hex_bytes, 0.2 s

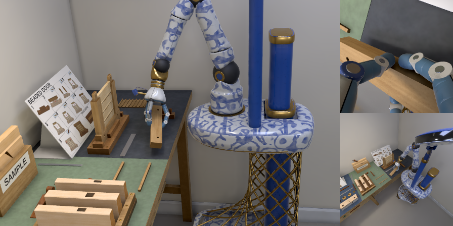R -142 817 1628, -23 84 -49, 29 54 79, 31, tips 0 -11 148, 9 7 147, -43 24 147. Base. Camera 908, -3 43 90, 100 8 0

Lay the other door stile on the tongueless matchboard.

8366E776D7EE885522E27800800800800800800800800800800800800
